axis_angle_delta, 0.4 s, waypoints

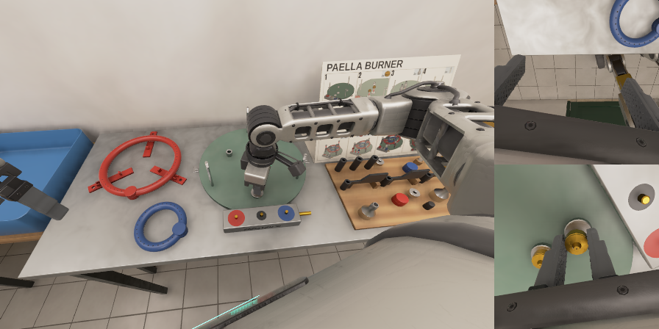R 351 -160 902, -1 -1 -100, -78 63 0, 24. L 367 255 1066, 0 0 -100, -50 -87 0, 110. Base. Head -22 52. Camera 110 -28 1340, 58 -23 -78, -37 -93 0

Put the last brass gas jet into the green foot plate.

right position: 0.2 0.4 -0.2; rotation: 0.50 -0.28 0.82 0.7; gripper: 1.8
left position: -0.1 0.0 0.0; rotation: -0.46 0.48 0.75 0.7
base: 0.0 0.0 0.0
head: 0.2 -0.1
